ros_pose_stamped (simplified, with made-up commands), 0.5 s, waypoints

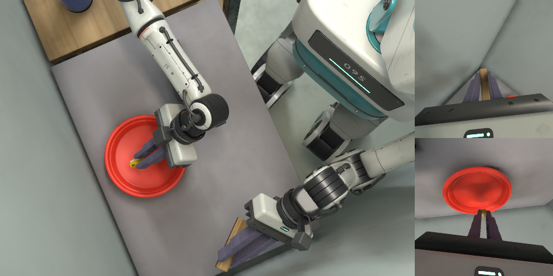R 538 -213 76, 64 -22 -73, 53 82 21, 13. L 558 65 209, 82 -11 -56, 21 -85 48, 21. Base. Camera 474 -67 1268, -6 -6 -100, -66 75 0
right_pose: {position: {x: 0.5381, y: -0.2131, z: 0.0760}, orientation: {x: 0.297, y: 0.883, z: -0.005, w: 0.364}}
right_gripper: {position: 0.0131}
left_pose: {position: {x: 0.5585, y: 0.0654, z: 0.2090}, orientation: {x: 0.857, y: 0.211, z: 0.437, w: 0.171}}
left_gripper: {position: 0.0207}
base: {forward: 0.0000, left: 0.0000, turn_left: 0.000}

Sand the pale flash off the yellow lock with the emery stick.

right_pose: {position: {x: 0.5340, y: -0.1633, z: 0.0960}, orientation: {x: 0.535, y: 0.809, z: 0.141, w: 0.199}}
right_gripper: {position: 0.0001}
left_pose: {position: {x: 0.5590, y: 0.0653, z: 0.2100}, orientation: {x: 0.857, y: 0.211, z: 0.438, w: 0.170}}
left_gripper: {position: 0.0000}
base: {forward: -0.0002, left: 0.0000, turn_left: 0.000}
